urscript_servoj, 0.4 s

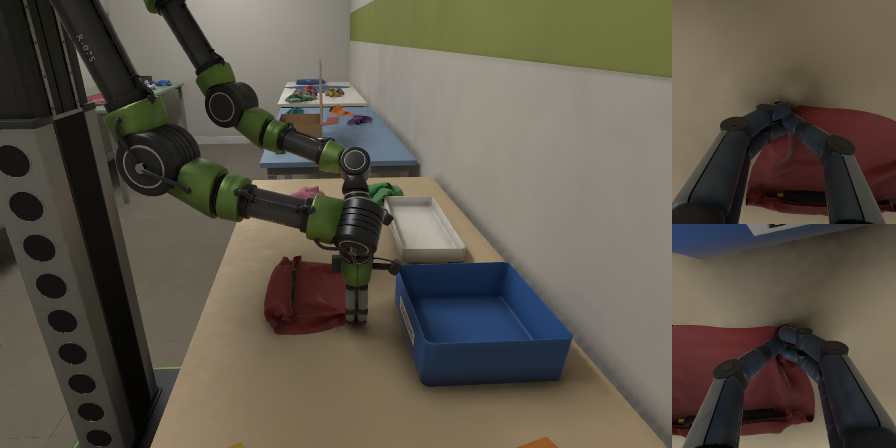R joints 13 14 66 40 -88 76, 531 -249 17, 1 0 -100, -6 -100 0, 0, tips 0 -8 146, 12 3 146, -12 3 146. L joints -22 24 50 42 -64 96, 553 -41 17, 0 0 -100, 0 -100 0, 0, tips 0 7 145, 12 -2 146, -12 -2 146. Torso joints 733. Base. Camera 455 -946 524, 5 91 -40, 100 -5 0
servoj([0.2186, 0.2366, 1.1551, 0.6901, -1.5276, 1.3314]) # right
rq_move(255) # right
set_thumb([0.000, -0.008, 0.146]) # right
set_index([0.012, 0.003, 0.146]) # right
set_middle([-0.012, 0.003, 0.146]) # right
servoj([-0.3833, 0.4234, 0.8761, 0.7253, -1.1156, 1.6831]) # left
rq_move(255) # left
set_thumb([0.000, 0.007, 0.145]) # left
set_index([0.012, -0.002, 0.146]) # left
set_middle([-0.012, -0.002, 0.146]) # left
set_torso([0.733])
set_base([0.000, 0.000, 0.0000])

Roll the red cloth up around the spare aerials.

servoj([0.2253, 0.2089, 1.2116, 0.6965, -1.5408, 1.3321]) # right
set_thumb([0.000, 0.021, 0.127]) # right
set_index([0.012, -0.017, 0.134]) # right
set_middle([-0.012, -0.018, 0.134]) # right
servoj([-0.3871, 0.3841, 0.9595, 0.7059, -1.1325, 1.7080]) # left
set_thumb([0.000, -0.021, 0.128]) # left
set_index([0.012, 0.019, 0.134]) # left
set_middle([-0.012, 0.018, 0.134]) # left
set_base([0.000, 0.000, 0.0003])
